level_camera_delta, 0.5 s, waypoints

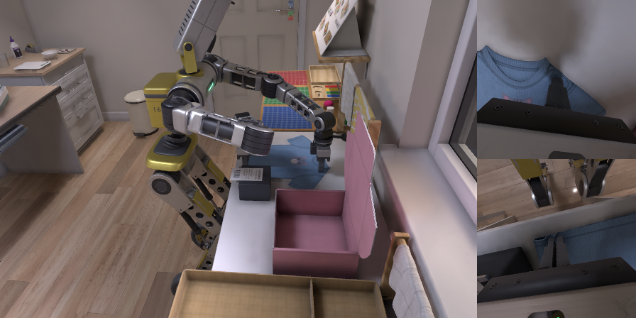R -19 795 1145, 0 100 0, 12 0 99, 4. L 274 796 1106, 1 100 0, -12 0 -99, 0. Base. Camera 810, -3 55 83, 100 6 0

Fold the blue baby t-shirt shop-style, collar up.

R500502499500500500499 L498494500501501501523 B500500500
